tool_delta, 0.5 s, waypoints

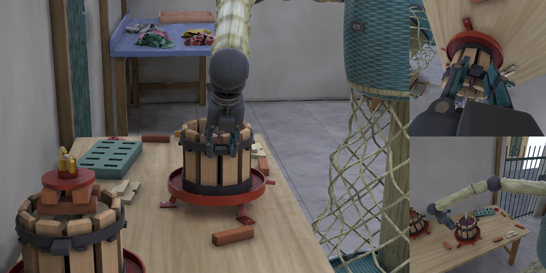R 38 434 1359, -5 88 48, -100 -1 -9, 42. Base. Camera 1363, 0 29 96, 100 0 0

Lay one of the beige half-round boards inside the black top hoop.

R426557480489517474522 B500500500
